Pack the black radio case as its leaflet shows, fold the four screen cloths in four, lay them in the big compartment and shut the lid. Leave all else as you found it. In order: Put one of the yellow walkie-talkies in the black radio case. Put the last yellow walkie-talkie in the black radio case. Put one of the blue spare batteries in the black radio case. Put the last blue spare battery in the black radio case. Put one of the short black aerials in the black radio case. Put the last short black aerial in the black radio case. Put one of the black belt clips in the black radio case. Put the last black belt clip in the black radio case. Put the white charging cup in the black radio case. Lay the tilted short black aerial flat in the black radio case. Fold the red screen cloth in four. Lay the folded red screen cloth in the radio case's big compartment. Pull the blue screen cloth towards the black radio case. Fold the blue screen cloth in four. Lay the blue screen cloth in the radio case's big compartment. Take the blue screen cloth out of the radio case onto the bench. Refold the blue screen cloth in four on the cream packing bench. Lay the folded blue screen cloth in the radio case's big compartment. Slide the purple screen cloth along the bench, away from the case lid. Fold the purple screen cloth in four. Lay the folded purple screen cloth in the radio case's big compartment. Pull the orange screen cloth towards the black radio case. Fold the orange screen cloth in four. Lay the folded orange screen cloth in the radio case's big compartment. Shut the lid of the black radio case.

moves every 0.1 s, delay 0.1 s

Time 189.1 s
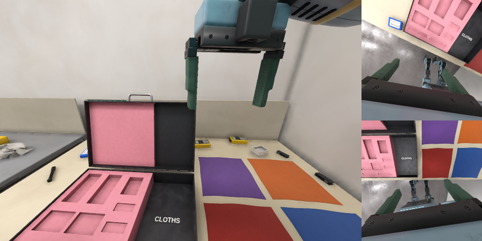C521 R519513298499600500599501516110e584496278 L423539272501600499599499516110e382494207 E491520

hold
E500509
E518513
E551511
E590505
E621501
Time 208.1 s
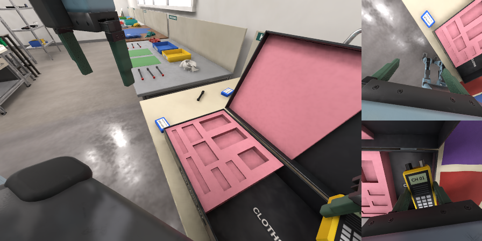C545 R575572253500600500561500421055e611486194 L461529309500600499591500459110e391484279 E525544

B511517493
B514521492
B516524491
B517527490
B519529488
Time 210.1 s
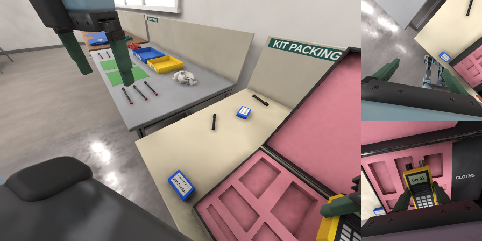C545 R575572253500600499562500421055e611486194 L461529309500600499591499459110e391484280 E525545

B513522492
B511518493
B509514494
B507511496
B505507497
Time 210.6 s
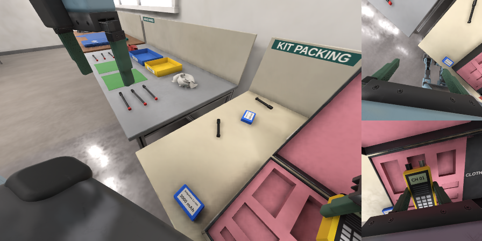C545 R575572253500600499561500421055e612486194 L461529309500600499591499459110e391484279 E525544

hold
hold
hold
hold
hold
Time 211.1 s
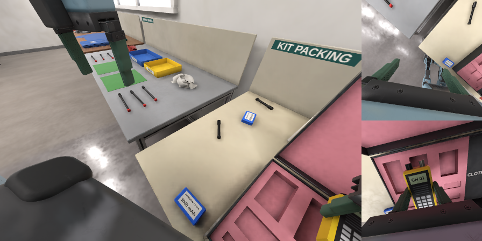C545 R575572253500600500562500421055e612486194 L461529309500600499591500459110e391484278 E525544

R500503501
R501507500e507508504
R502512500500501500500e512514506
R502516501e513517507
R502517501501501500500e512517507
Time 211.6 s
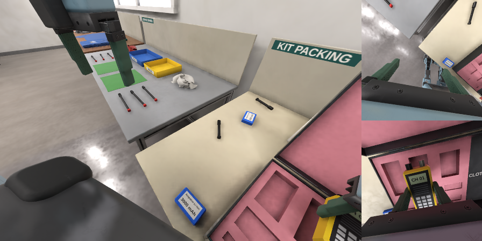C545 R576577253500600499561499421055e616491196 L461529309500600499591499459110e391484278 E525544

R502516500501501500500e509513506
R501512500
R501508500500501500500
hold
R500501500
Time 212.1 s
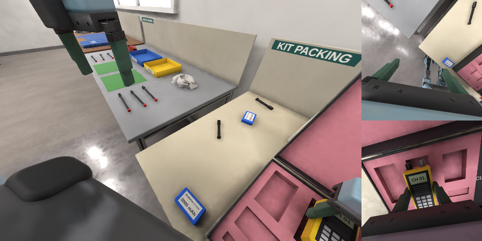C545 R577584253500600500559500420055e618495199 L461530309500600499591499459110e391484278 E525544

hold
R500499500
hold
R501500501
R501502501
R502503502
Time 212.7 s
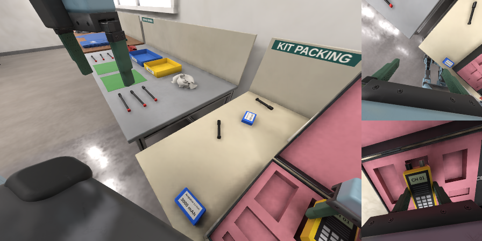C545 R577584254500600500559500420055e618495199 L461530309500600499591499459110e391484278 E525544

R502503502
R501504501
R500505500
R500505500
R500505500
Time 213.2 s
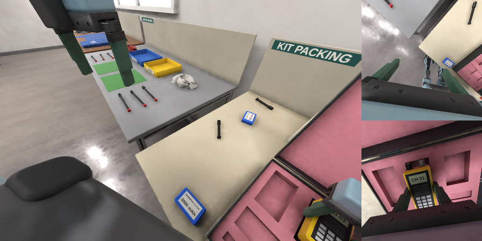C545 R578587254500600500559500420055e619496201 L461530309500600499591499459110e391484278 E525544

R500505500500500501500
R500505499
R500499500500500499500
hold
R500499500
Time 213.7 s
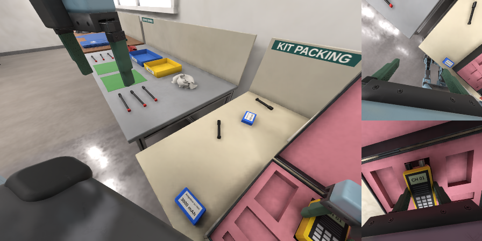C545 R578587254500600500560500420055e618496201 L461530309500600499591499459110e391484278 E525544

hold
hold
hold
hold
R501500499
R501501499
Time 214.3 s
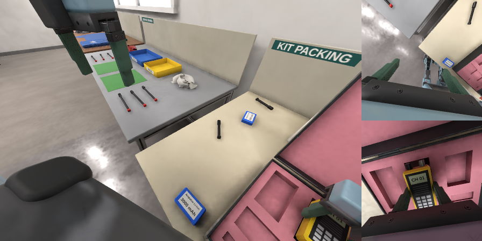C545 R578588254500600500560500420055e619496201 L461530309500600499591499459110e391484278 E525544

R500502499
R500503499
R500503500
R500503500
R500503500
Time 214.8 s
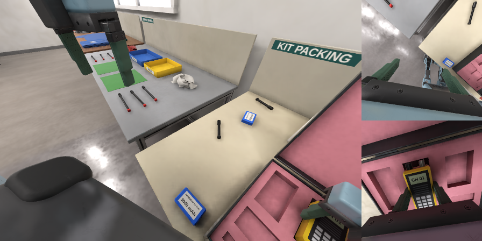C545 R578589254500600500560500420055e619497201 L461530309500600499591499459110e391484278 E525544

R500503500
R500503500
R500502500500500501500
R499502500
hold
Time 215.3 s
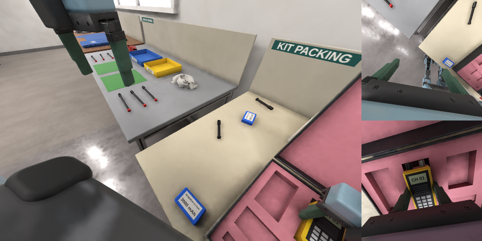C545 R578591254500600500560500420055e619497202 L461530309500600499591499459110e391484278 E525544

R500499500
hold
hold
hold
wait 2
R500500500500500500511
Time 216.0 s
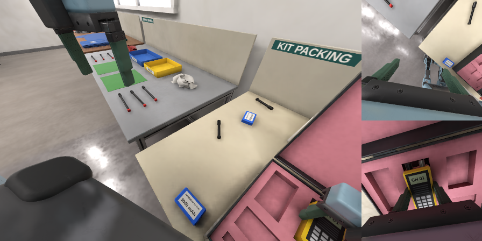C545 R578590254500600500560500420055e619497202 L461530309500600499591499459110e391484278 E525544

hold
hold
hold
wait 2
R499495500
R499488499
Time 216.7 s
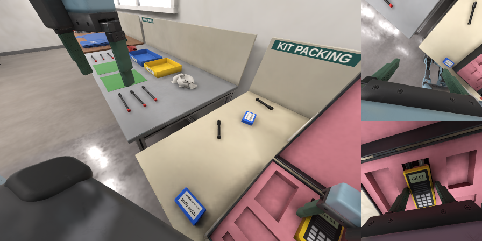C545 R578590254499600500560500420066e619497201 L461530309500600499591499459110e391484278 E525544

R500481499
R501477498499500499495
R502475496
R501476495
R501481495
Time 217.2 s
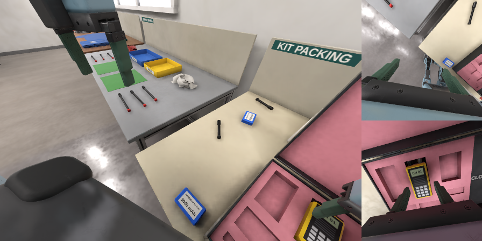C545 R578578252500600500560500420061e618494194 L461530309500600499591499459110e391484278 E525544

R501488496
R501494498
hold
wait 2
B499499500
B498497501
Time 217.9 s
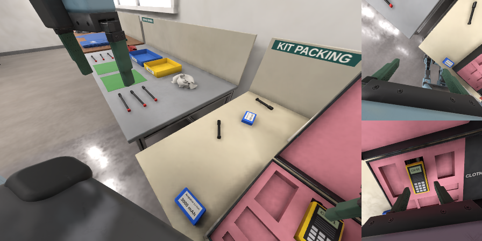C545 R578574251500600499560500420061e618494191 L461530309500600499591499459110e391484278 E525544

B496494502
B494490504
B491487505
B489484506
B487481506
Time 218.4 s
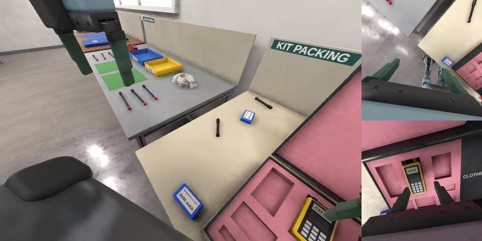C545 R578574251500600499560499420061e619494190 L461530309500600499591499459110e392484277 E525545

B485478507
B483475508
B482472510
B480470511
B479468511
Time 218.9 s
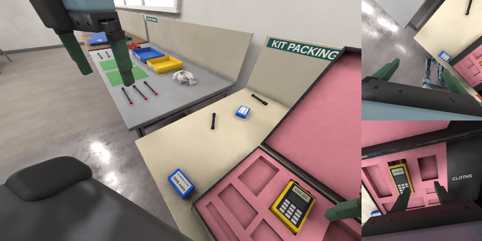C545 R578574251500600499560499420061e619494190 L461530309500600499591499459110e392484276 E525544

B478467511
B476465512
B475463513
B475462514
B475462514
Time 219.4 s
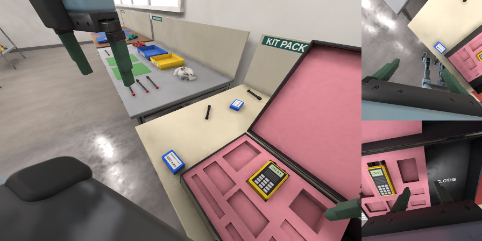C545 R578574251500600499560499420061e620494190 L461530309500600499591499459110e392484276 E525544

B474461513
B473460513
B473460514
B474461514
B475462513
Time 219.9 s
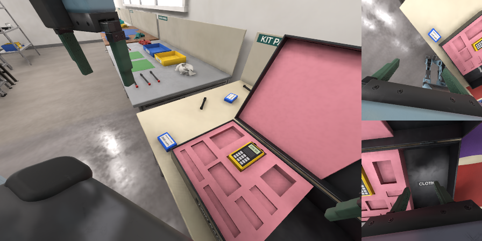C545 R578574251500600499560500420061e619494190 L461529309500600499591499459110e392484276 E525544

B475463513
B476463513
B477465512
B478467512
B479469511
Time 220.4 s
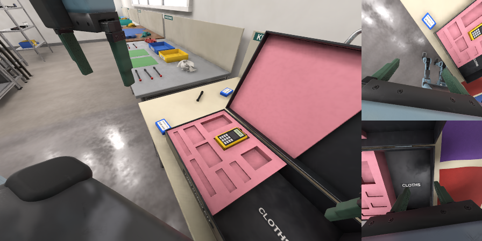C545 R578574251500600499560500420061e619494190 L461529309500600499591500459110e392484276 E525544

B480471510
B482473509
B484475509
B486478508
B487482506
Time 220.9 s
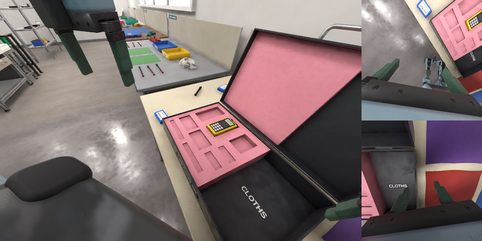C545 R578574251500600499560500420061e619494191 L461529309500600499591500459110e392484277 E525544

B489485505
B492488504
B494491503
B496494502
hold
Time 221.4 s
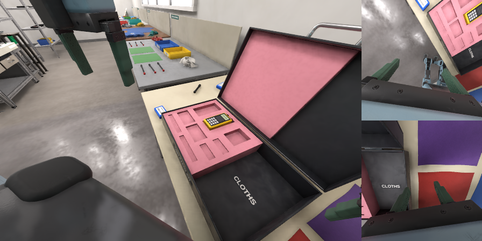C545 R578574251500600499560500420061e618494191 L461529309500600499591500459110e391484278 E525544

hold
hold
hold
hold
R509499496500497499496
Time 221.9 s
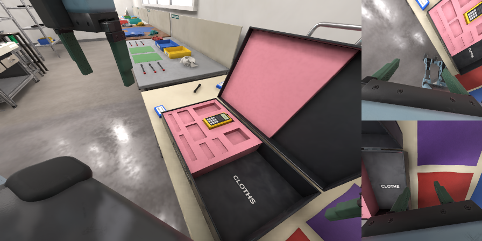C545 R578574251500600499560499420061e618494191 L461530309500600499591499459110e391484278 E525544

R520498493500493498491
R530496489501490498500
R538495486501488497494
R542495485500486496500
R544495484500485496494
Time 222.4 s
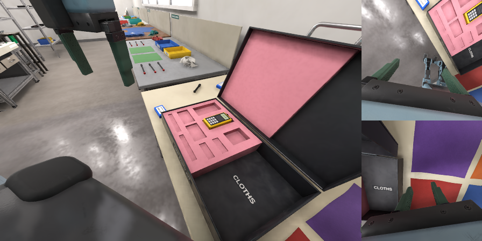C545 R593573246503600501572498431046e624505176 L461530309500600499591499459110e391484278 E525544

R545494484500485496500
R546494484500485495494e510548471
R546494484500485495500
R546495484500485495495
R546496485500485495500
